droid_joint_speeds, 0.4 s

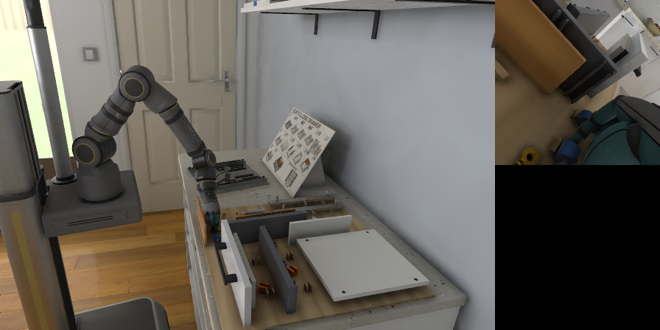R joints 31 31 15 121 -70 47 136, 386 -210 25, 0 0 -100, -12 -99 0, 13, tips 13 21 104, 13 57 105, 5 37 60. Torso joints 495. Base. Camera 124 -1144 627, 34 86 -37, 93 -36 2

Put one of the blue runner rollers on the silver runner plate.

[0.06, -0.26, 0.07, 0.03, 0.24, 0.08, -0.30, 1.00, 0.000, 0.004, -0.001, 0.000, 0.000, 0.000, 0.000, 0.000, -0.004, 0.000, 0.000, 0.000, 0.000]
